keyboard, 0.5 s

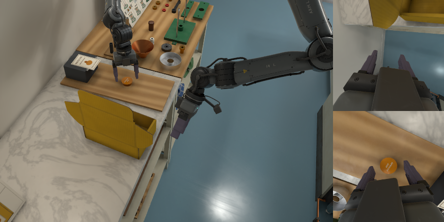R -132 1030 1096, 6 97 -23, -96 0 -26, 84. L 86 888 678, -35 81 -47, 33 57 75, 62. Base. Camera 1078, 4 75 66, 100 -5 0

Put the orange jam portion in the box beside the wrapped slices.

R> f17
